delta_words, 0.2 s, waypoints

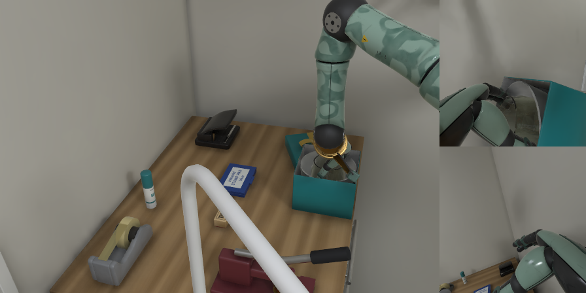R 455 238 920, -79 46 -41, -52 -14 84, 81, tips 13 -10 103, 18 89 104, 3 90 105. L 215 579 800, -21 93 29, -67 8 -74, 68, tips 13 0 104, 18 -81 105, 3 -80 105. Camera 1484, -3 53 84, 100 5 0

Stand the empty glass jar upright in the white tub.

R right 0 tipaway 0 L right 0 close 14t500498500i500501500m500500500
